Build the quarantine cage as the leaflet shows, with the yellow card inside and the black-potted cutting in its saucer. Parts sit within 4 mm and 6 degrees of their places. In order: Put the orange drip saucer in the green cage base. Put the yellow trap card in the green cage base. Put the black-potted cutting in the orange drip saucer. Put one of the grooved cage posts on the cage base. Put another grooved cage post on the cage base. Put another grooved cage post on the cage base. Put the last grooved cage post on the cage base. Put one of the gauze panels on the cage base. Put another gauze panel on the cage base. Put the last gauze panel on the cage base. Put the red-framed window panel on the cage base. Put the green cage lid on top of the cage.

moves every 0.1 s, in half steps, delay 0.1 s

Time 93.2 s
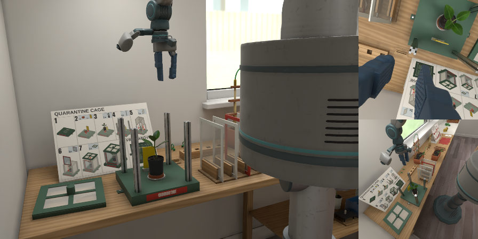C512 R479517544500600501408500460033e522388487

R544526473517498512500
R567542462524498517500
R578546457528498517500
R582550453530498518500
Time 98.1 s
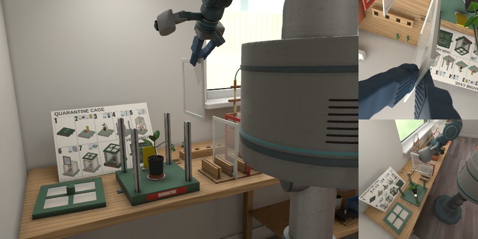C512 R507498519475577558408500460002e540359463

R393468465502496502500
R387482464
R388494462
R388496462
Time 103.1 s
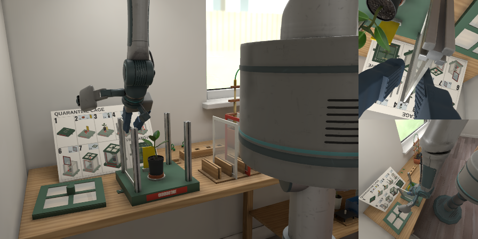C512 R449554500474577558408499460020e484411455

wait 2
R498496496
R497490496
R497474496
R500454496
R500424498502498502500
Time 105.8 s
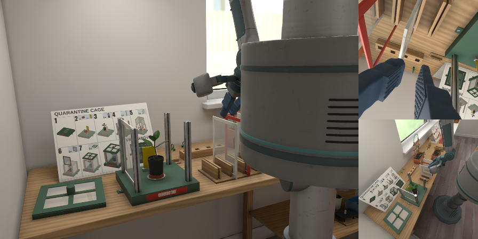C512 R538549523474578557410502457020e548408511

R512500501
hold
R500498498
hold
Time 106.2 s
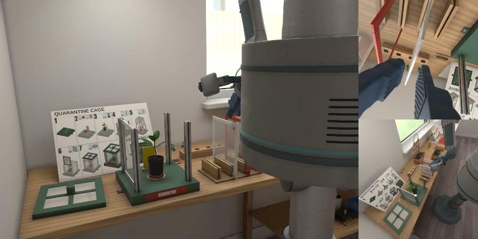C512 R542549524474577558408500460020e554409513

R499508506
R491524523
R488540533
R488548531
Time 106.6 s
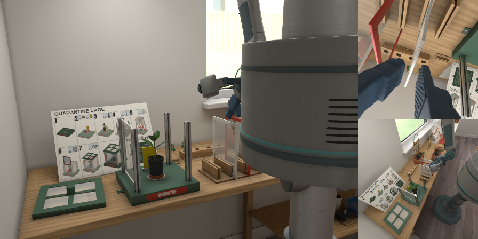C512 R542552526474577558408500460020e553411514

R493542521
R503526510
R510510503
hold
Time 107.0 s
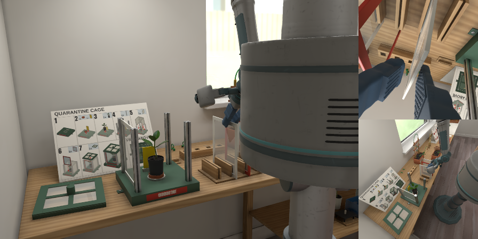C512 R540560532475577558408500460020e552419516

hold
hold
R500498498502500500480
hold
R502498498500500500500
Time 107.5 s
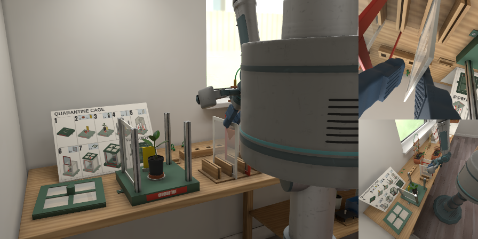C512 R541561532474577559408500460020e553420516

hold
hold
hold
hold
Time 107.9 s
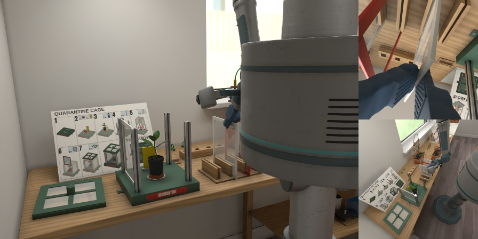C512 R541561532474577558408500460002e553420516

hold
R500464498
R500430498
R500398496
R500386496
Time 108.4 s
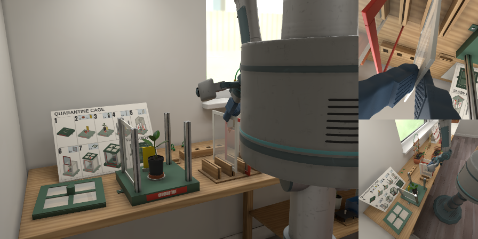C512 R541552532474577558408500460002e554413514

R494380499500496500500
R488380501500490500500
R476382501500484500500
R466384500500478500500
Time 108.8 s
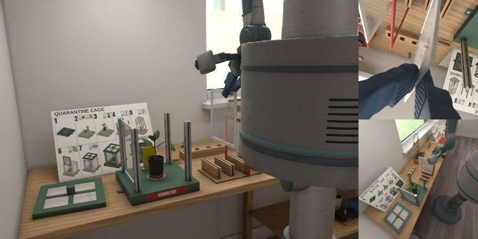C512 R539528532472577557410500456002e556387502

R456386501502472500500
R447390502502466502500
R441398503500462502500
R437410507500460502500
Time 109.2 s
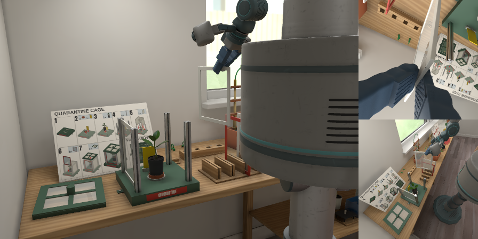C512 R529506532461577551421500439002e559366482

R435430506500458500500
R433450506500458500500
R433472508500458500500
R433486508500458502500
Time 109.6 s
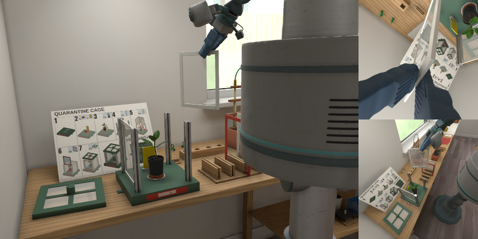C512 R516493533449577537441500419002e560357470

R433494506500458502500
R433498504500458500500
R431498504502458500500
R431498504502460502500
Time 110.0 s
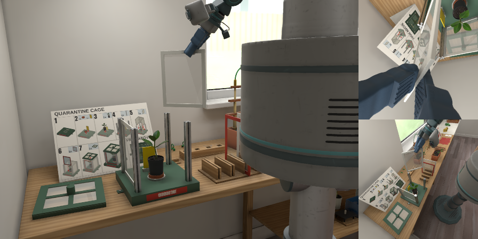C512 R502493535441578521468500405002e556360474

R431496504500460502500
R433496506500458500500
R433496506500458500500
R431498506502460502500
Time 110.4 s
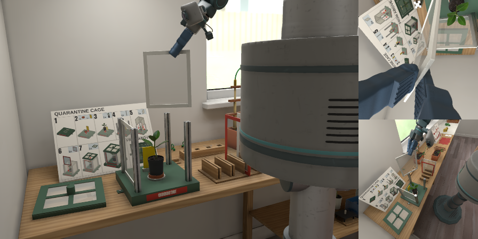C512 R488493536437578502497500400002e550366480

R431496506502460502500
R431496506502460500500
R433496506500460500500
R437500505500464502500
